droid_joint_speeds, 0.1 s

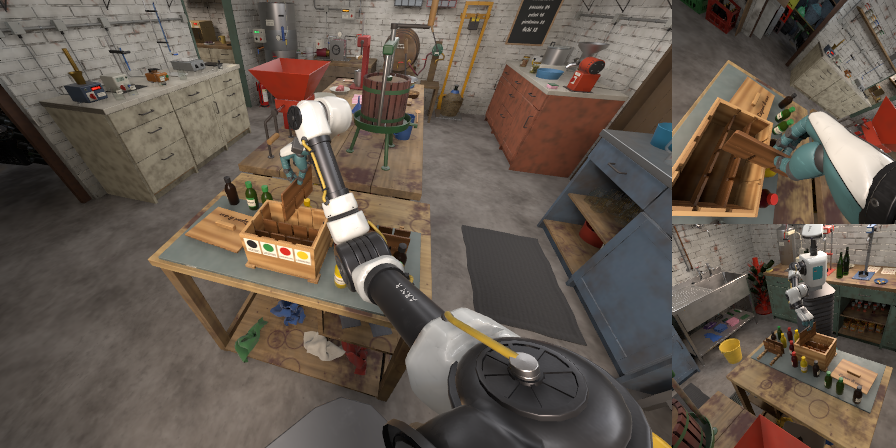R joints 57 16 82 29 -101 -23, 632 -307 287, 6 -5 -100, 90 44 3, 1, tips 15 38 124, 25 52 126, 6 55 125, -10 43 56, -22 42 51. Torso joints 355. Base. Head -35 40. Camera 78 -52 663, 60 -43 -67, -57 -82 2

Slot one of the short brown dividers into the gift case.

[0.21, -0.31, -0.38, -0.05, 0.03, -0.48, 1.00, 0.000, 0.000, 0.000, 0.000, 0.000, 0.000, 0.000, 0.000, 0.000, 0.000, 0.000, 0.000, 0.000, 0.000, 0.000, 0.000, 0.000, 0.000, 0.00, 0.00, 0.00]
